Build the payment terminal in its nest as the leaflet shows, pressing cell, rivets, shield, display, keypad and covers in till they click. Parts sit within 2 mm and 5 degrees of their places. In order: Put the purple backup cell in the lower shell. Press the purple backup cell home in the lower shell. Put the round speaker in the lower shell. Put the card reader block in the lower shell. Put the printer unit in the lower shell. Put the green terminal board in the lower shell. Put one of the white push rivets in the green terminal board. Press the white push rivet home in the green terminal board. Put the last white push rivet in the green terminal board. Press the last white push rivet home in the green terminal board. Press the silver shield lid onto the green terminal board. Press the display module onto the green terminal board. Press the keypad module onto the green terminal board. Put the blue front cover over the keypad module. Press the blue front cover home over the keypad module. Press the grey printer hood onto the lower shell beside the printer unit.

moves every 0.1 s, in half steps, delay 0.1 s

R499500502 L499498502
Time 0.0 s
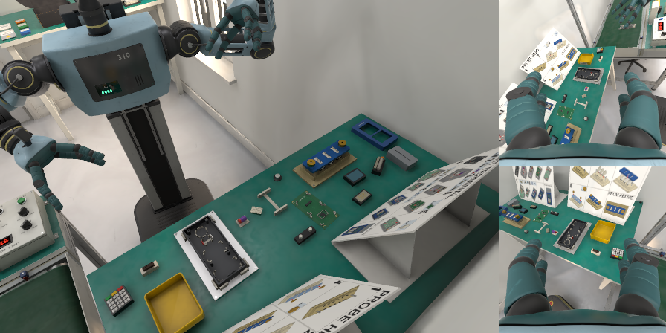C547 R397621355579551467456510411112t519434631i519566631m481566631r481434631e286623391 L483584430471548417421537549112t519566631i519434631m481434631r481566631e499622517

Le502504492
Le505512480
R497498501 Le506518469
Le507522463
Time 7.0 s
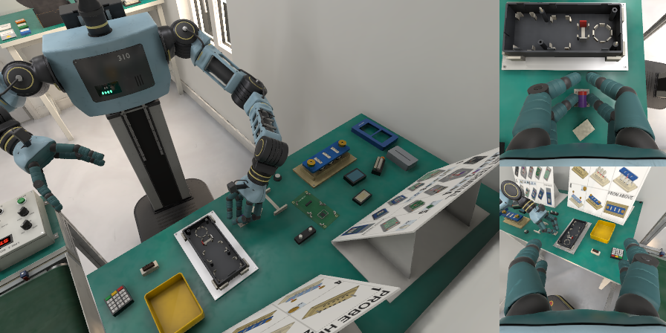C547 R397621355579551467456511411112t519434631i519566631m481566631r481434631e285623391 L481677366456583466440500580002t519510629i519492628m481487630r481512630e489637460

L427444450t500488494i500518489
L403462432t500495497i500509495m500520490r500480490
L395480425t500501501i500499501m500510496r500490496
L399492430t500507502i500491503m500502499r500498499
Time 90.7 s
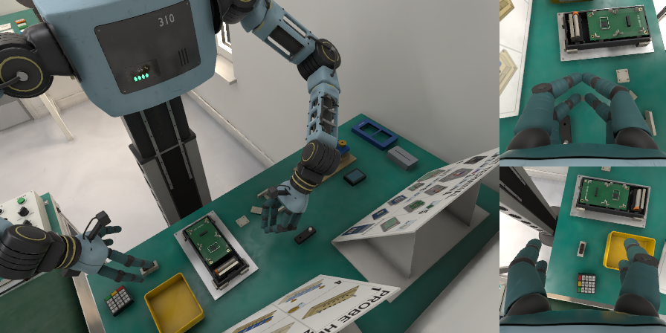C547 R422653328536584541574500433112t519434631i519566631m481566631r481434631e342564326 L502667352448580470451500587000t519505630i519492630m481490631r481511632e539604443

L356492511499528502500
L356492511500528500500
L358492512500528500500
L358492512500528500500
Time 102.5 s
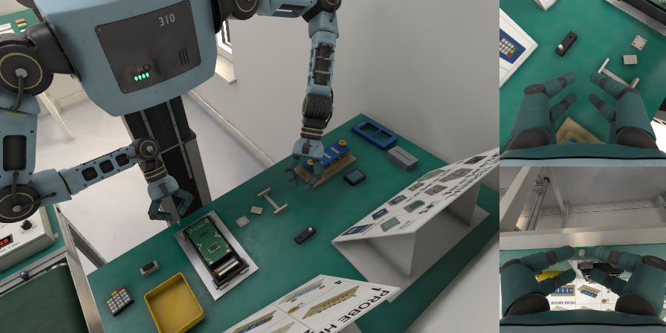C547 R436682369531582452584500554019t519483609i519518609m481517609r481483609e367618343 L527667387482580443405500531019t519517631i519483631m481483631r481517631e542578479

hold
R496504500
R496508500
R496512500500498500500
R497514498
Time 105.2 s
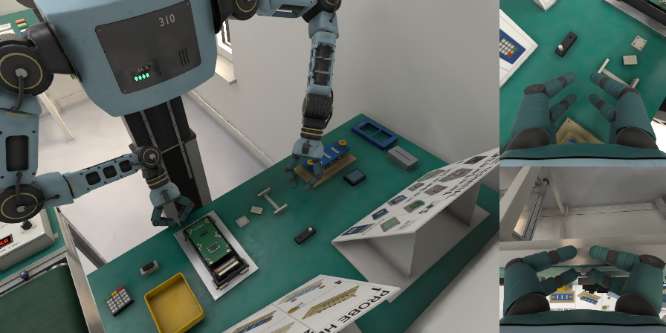C547 R436690368531582452584500555012t519487609i519514609m481514609r481486609e368619344 L527667386482580443405500531019t519517631i519483631m481483631r481517631e542578479

Rt500505500i500495500m500495500r500505500
Rt500505500i500495500m500495500r500505500
Rt500505500i500495500m500500501r500500501
Ri500495500m500501500r500499500
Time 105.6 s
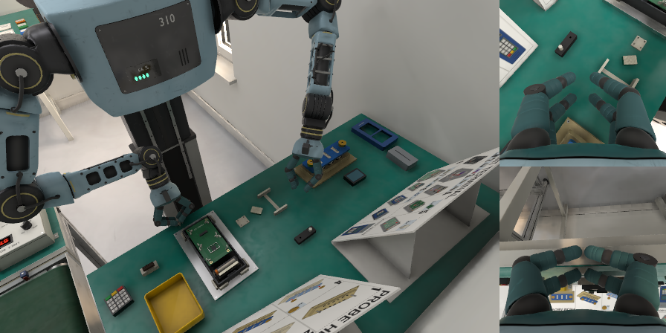C547 R436690368531582452584500555001t519492609i519509609m481509609r481491609e368619344 L527667386482580443405500531019t519517631i519483631m481483631r481517631e542578479

Rt500500499i500499499m500498498r500502498
Rt500500498i500499498m500496498r500504498
Rt500501498i500498498m500495498r500505498
Rt500502499
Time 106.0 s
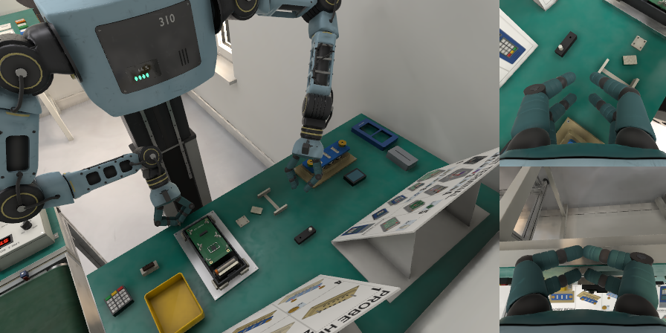C547 R436690368531582452584500555000t519494609i519507609m481509609r481491609e368619344 L527667386482580443405500531019t519517631i519483631m481483631r481517631e542578479

hold
hold
R497496501
R497494501
R497490501
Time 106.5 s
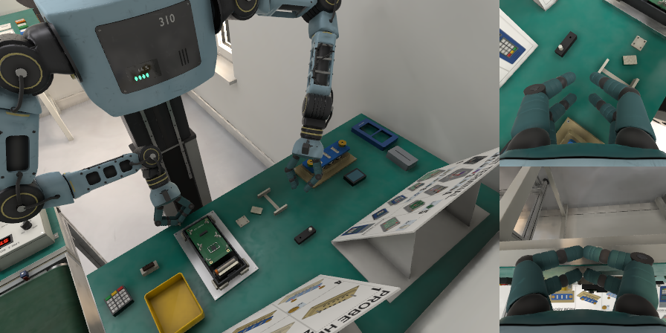C547 R436689368531582452584500555000t519494609i519507609m481509609r481492609e368619344 L527667386482580443405500531019t519517631i519483631m481483631r481517631e542578479

R498490499r500503498
R498492499
hold
hold
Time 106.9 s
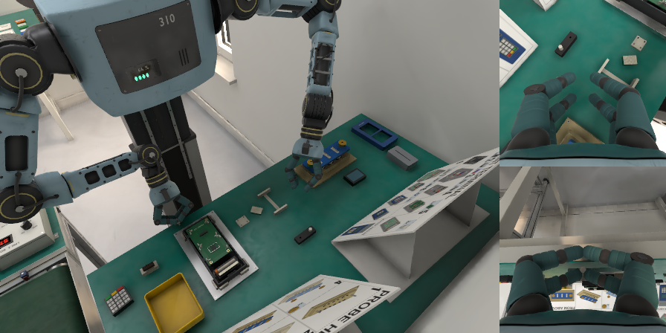C547 R436688368531582452584500555000t519494609i519507609m481508609r481492609e368619343 L527667386482580443405500531019t519517631i519483631m481483631r481517631e542578479

Rm500497498
hold
hold
hold
hold
hold
hold
Rt500501499i500499499
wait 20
Ri500498499
hold
hold
hold
Ri500499499
hold
hold
hold
Ri500498499
hold
hold
hold
hold
hold
hold
hold
hold
hold
hold
hold
Ri500499499
hold
hold
hold
hold
Ri500498499
hold
hold
hold
hold
hold
hold
hold
hold
hold
hold
hold
hold
hold
hold
Re513500489
Re525500480
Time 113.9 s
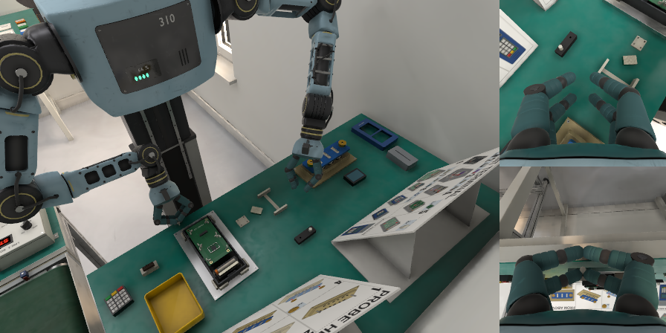C547 R436688368531582452584500555000t519494608i519507608m481509609r481492609e368619343 L527667386482580443405500531019t519517631i519483631m481483631r481517631e542578479

R497492501
R498476499
R497458501
R499440502
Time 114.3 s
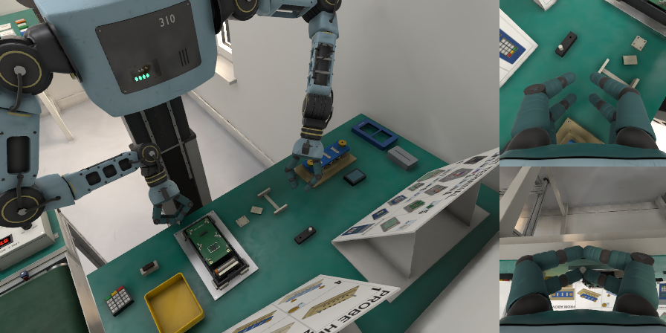C547 R436686368531582452584500555000t519494608i519507608m481509609r481492609e370618341 L527667386482580443405500531019t519517631i519483631m481483631r481517631e542578479

R503430499502506501500
R514428496509514505500
R528438495517524510500
R542456491526534515500
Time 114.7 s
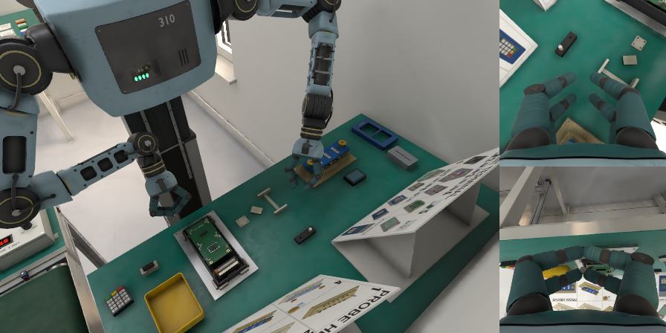C547 R437676368529584453586500552000t519494608i519507608m481509609r481492609e369617339 L527667386482580443405500531019t519517631i519483631m481483631r481517631e542578479

R552472493536542518500
R556482490541548516500
R559488489545550514500e555518508
R559490489547550510500e552512501
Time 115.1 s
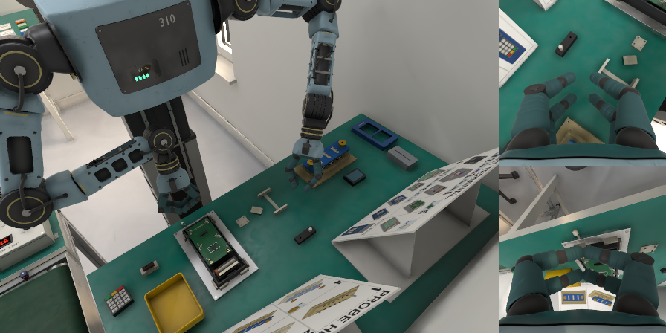C547 R445671367511593465595500531000t519494608i519507608m481507608r481493608e375620341 L527667386482580443405500531019t519517631i519483631m481483631r481517631e542578479

R559490489546550507500i500499499
R558490487548550504500
R555490487547550501500
R555490487548550497500
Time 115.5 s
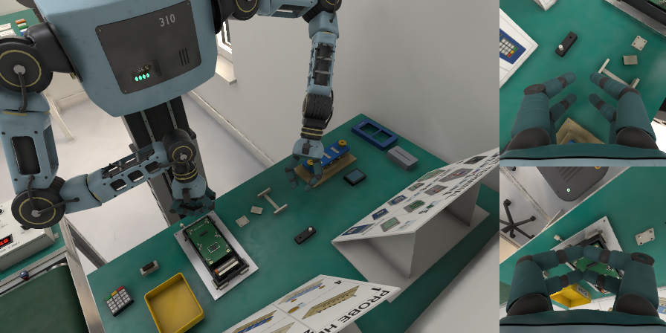C547 R454670366500599488600500504000t519494608i519508608m481507608r481493608e383623342 L527667386482580443405500531019t519517631i519483631m481483631r481517631e542578479

R555490487547550494500
R553492486547550490500
R553492486546550487500i500498499
R553492486545550484500
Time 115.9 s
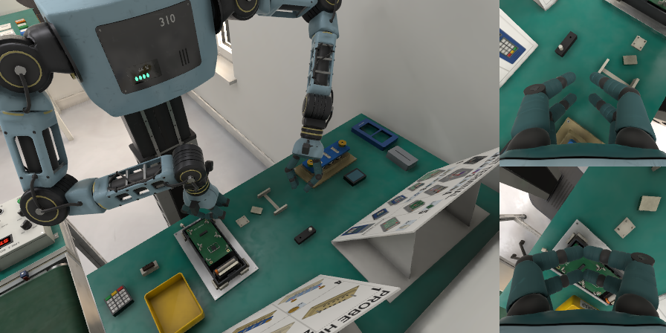C547 R463669364503599514597501477000t519494608i519508608m481507608r481493608e386624345 L527667386482580443405500531019t519517631i519483631m481483631r481517631e542578479

R553492486543550480500
R552494488542550478500
R555494487540552474500
R560496488538552473500
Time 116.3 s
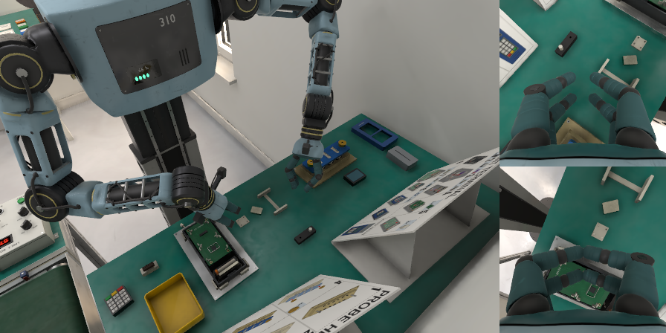C547 R472668363518592534588500452000t519494608i519507608m481507608r481493608e386626348 L527667386482580443405500531019t519517631i519483631m481483631r481517631e542578479

R572498485536550472500
R594500484533548470500
R611504482528546470500
R624504480523542471500
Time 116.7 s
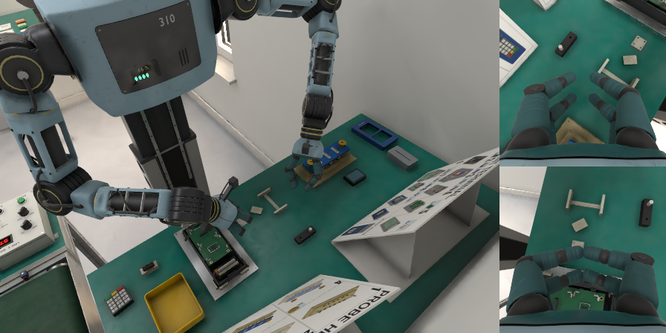C547 R485667361541580544572501431000t519494608i519507608m481507608r481493608e387627354 L527667386482580443405500531019t519517631i519483631m481483631r481517631e542578479

R631506479517538473500
R633506480514534476500
R632508482511530476500
R627508482510530478500
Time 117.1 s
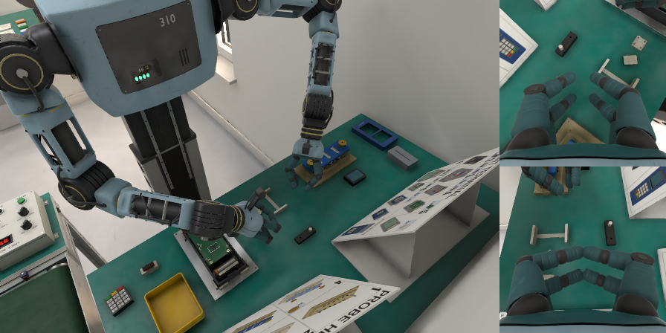C547 R506668358560568542557501418000t519494608i519507608m481507608r481493608e398628358 L527667386482580443405500531019t519517631i519483631m481483631r481517631e542578479

R616512485509526480500
R595524486505522482500
R567536491502516488500
R539544496
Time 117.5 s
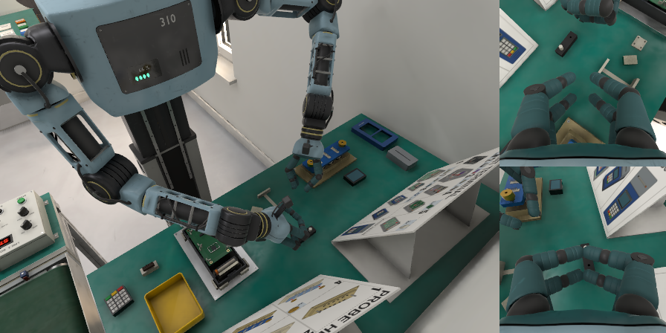C547 R524671355571559537546501411000t519494608i519507608m481507608r481493608e412626360 L527667386482580443405500531019t519517631i519483631m481483631r481517631e542578479

R516542500497506496500e523490497
R504528500
hold
hold
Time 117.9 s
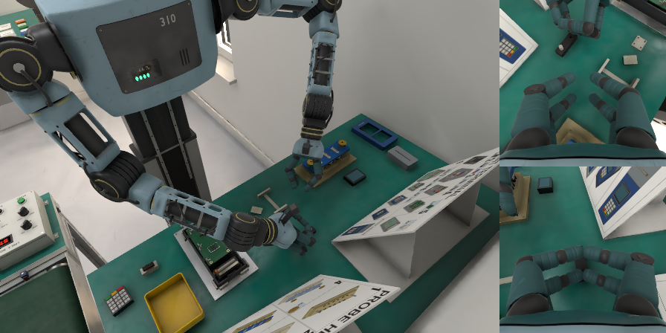C547 R528677355574558535542500409000t519494608i519507608m481507608r481493608e417624360 L527667386482580443405500531019t519517631i519483631m481483631r481517631e542578479

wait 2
Lt500501501i500499501m500499501r500501501
Lt500511503i500489503m500489503r500511503
Lt500528504i500472504m500472504r500528504
Lt500539501i500459501m500459501r500541501
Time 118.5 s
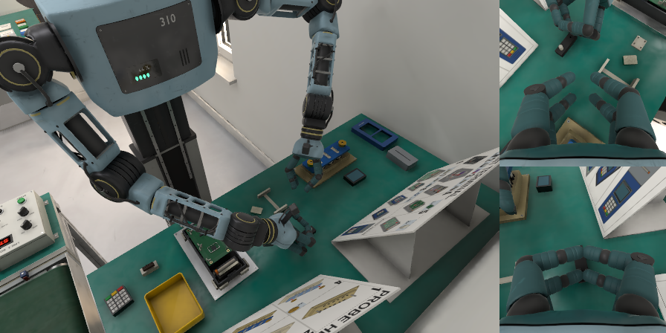C547 R528677355574558534542500409000t519494608i519507608m481507608r481493608e418624360 L527667386482580443405500531023t519520632i519481632m481481632r481519632e542578479

Lt500537497i500461497m500460497r500540497
Lt500524496i500473496m500473496
hold
hold
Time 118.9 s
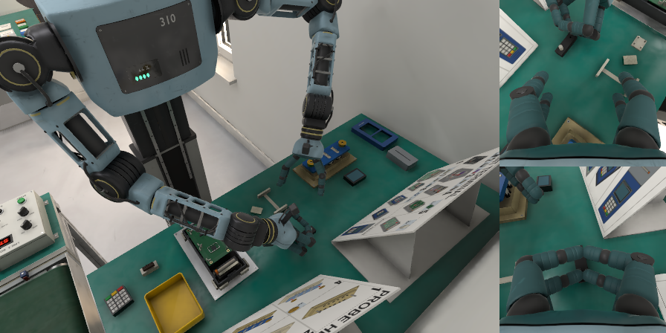C547 R528677355574558534542500409000t519494608i519507608m481507608r481493608e418624360 L527667386482580443405500531106t518562632i519440633m481439633r481560633e542578479

Li500498499
R492492498t500499500i500500499m500500499r500501500 L491500500501504498500t500491500i500509500m500509500r500490500
R481476496t500493501i500506501m500506501r500494501 L475500495504514497500t500488500i500512500m500511500r500488500
R459464491500498500500t500485501i500514501m500514501r500486501 L457502492506524497500m500511500r500488500
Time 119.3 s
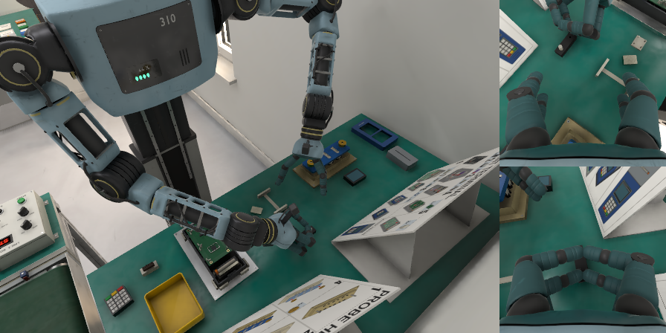C547 R528677354574558534542500409000t519494609i519508608m481507608r481493608e417624360 L527667386481580443405500532107t518561632i519438632m481438632r481561631e542578479

R424466485500496500500t500484501i500517501m500517501r500482501 L441502487512536495500t500490499i500510499m500510499r500489499
R394474477500494500500t500487501i500513501 L431504484513542493500t500490499i500510499m500510499r500489499
R369484473501492503500t500493500r500492500 L425504483514546492500t500489496i500510498m500510498r500488494
R358490471501492503500 L421506481512548491500t500488488i500511491m500511491r500487487
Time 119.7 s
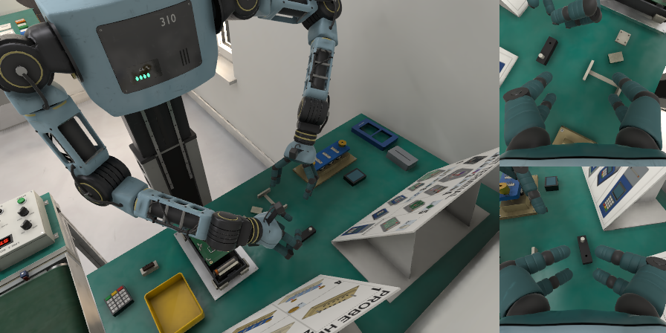C547 R517672352573558535543500410030t519477610i519523610m481523609r481477610e408627360 L518668385474584452413500548080t519547631i519451631m481451631r481547631e542582477

R354492471501492503500 L420506483512548491500t500483483i500514486m500514486r500483483
R352494470499490502500 L420506483512550491500t500486485i500516483m500516483r500486485
R352494470499490502500 L422506484513548489500t500489489i500513486m500513486r500489489
R350494469499490502500 L422506484511548488500t500492494i500510490m500509490r500491493
